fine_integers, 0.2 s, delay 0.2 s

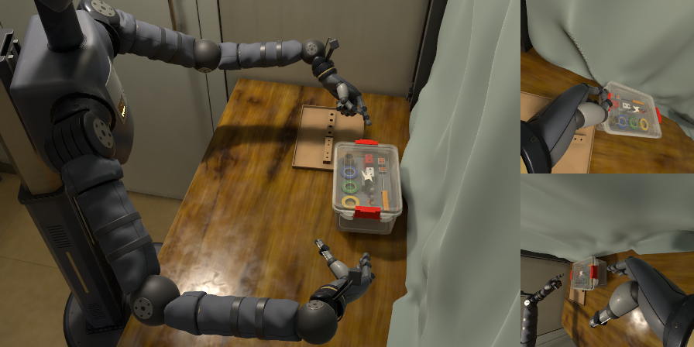R 558 -406 221, 4 99 -15, 84 -11 -53, 96, tips 15 -12 123, 21 104 125, 4 106 125, -13 107 122, -28 104 102. L 698 56 172, -22 -87 -45, -94 6 34, 0, tips 33 -78 95, 28 -106 124, 5 -41 64, -10 -37 59, -22 -37 55. Base. Camera 319 -1022 1123, 8 69 -72, 99 -16 -4
55763,-40610,22080,-15769,-8262,-7617,9600,1478,-1221,12290,2099,10401,12480,422,10610,12534,-1276,10700,12151,-2788,10408,10238,69799,5633,17247,15756,-13630,5798,0,3259,-7798,9482,2813,-10628,12400,512,-4061,6433,-970,-3735,5881,-2232,-3706,5495,0,0,0

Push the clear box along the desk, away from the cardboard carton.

55752,-40603,22093,-15768,-8264,-7618,9600,1512,-1184,12307,2098,10593,12463,434,10575,12550,-1264,10674,12169,-2798,10390,10278,70220,6858,14367,16263,-16804,6374,0,3295,-7778,9484,2866,-10997,12178,511,-4063,6423,-971,-3737,5865,-2161,-3690,5530,-1,0,-1
